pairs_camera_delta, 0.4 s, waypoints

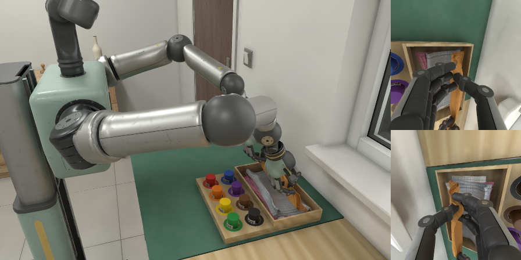R 300 181 967, 42 75 52, -87 50 -2, 0, tips 0 -3 142, 23 2 144, 0 14 148, -23 2 144. L 248 94 1123, 43 75 51, 87 -50 1, 0, tips 0 3 142, 23 -10 143, 0 -13 148, -23 -2 144. Base. Camera 721, -2 -89 -46

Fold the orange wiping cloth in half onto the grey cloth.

R: position x=+4 y=-6 z=-2 rotation rx=+0.5 ry=+0.4 rz=+0.3 grip=+1 thumb thumb_x=+0 thumb_y=+10 thumb_z=-5 index index_x=+0 index_y=+1 index_z=+0 middle middle_x=+0 middle_y=-14 middle_z=-5 ring ring_x=+0 ring_y=-1 ring_z=+0 | L: position x=+2 y=-4 z=-2 rotation rx=+0.0 ry=+0.0 rz=+0.1 thumb thumb_x=+0 thumb_y=-10 thumb_z=-5 index index_x=+0 index_y=+0 index_z=+0 middle middle_x=+0 middle_y=+14 middle_z=-5 ring ring_x=+0 ring_y=+2 ring_z=-1 | base forward=+0 left=+0 turn_left=+0.0
